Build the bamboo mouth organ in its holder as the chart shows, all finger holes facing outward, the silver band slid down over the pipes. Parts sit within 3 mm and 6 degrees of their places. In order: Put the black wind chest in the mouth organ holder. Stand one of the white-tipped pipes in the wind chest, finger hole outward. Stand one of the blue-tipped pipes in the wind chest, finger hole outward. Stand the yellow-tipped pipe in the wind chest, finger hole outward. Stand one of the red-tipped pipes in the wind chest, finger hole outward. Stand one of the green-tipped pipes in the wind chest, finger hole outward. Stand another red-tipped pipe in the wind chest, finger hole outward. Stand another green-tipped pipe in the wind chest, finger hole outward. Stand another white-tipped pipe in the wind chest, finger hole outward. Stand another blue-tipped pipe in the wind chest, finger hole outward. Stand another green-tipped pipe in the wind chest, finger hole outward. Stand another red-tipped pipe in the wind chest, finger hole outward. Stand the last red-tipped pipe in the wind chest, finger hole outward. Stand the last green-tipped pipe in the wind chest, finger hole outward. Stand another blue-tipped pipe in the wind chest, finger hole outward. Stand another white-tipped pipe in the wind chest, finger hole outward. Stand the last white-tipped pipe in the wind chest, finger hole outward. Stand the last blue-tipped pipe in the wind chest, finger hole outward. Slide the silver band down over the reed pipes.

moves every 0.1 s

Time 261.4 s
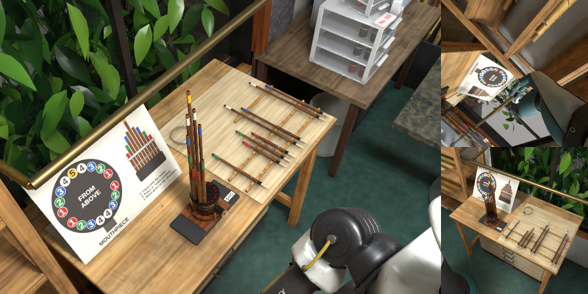C550 R428722320529503596407524527013t514533625i523561625m506561625r490541566l478539559e502719308

B493495550
B494496541
B495497531
B497498520
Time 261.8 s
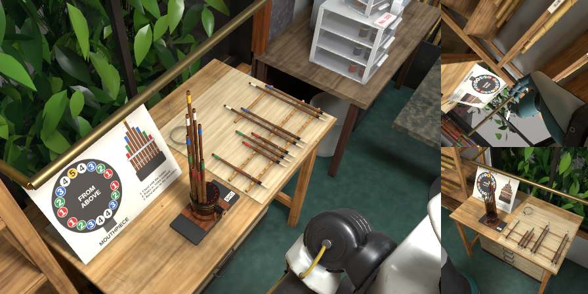C550 R428722305517503598404524516013t514533625i523561625m506561625r490541566l478539559e504719300

B499499510
hold
hold
hold
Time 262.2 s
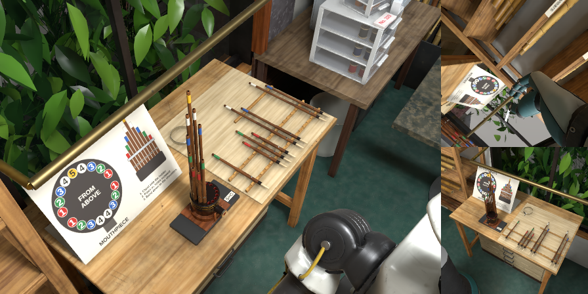C550 R428722304516503599404524515013t514533625i523561625m506561625r490541566l478539559e504719299

hold
R499504508498498496500
R496510516495496492500
R494517526493494488500
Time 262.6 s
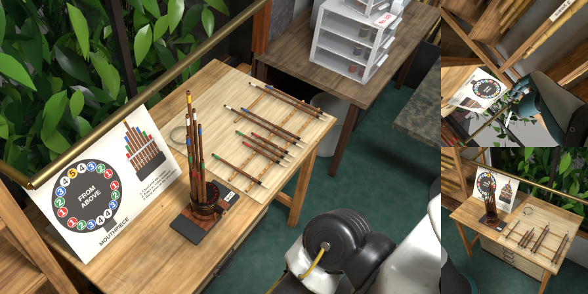C550 R426725308513506599406532510013t514533625i523561625m506561625r490541566l478539559e504720302

R493522532491492485500
R493524537490490483500
R494524538490488483500
R496524537491488483500
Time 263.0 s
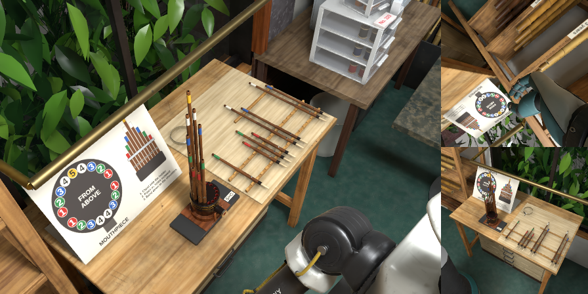C550 R422737324501518598417555491013t514533625i523561625m506561625r490541566l478539559e505728316

R497524536491488483500
R498524536491487483500
R499523536491487483500
R501521534491487483500
